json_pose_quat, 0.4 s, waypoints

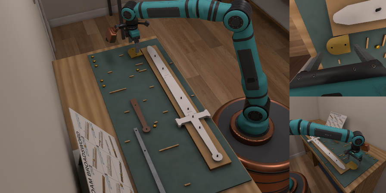R 708 -352 66, 0 0 -100, -25 97 0, 100. Base. Camera 812 1183 1167, -7 -71 -70, -99 15 -5
{"arm": {"position": [0.708, -0.352, 0.066], "rotation": [0.001, 0.124, -0.992, 0.000], "gripper": 0.100}, "base": [0.000, 0.000, 0.000]}

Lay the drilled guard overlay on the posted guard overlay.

{"arm": {"position": [0.708, -0.352, 0.030], "rotation": [-0.001, 0.127, -0.992, -0.001]}}
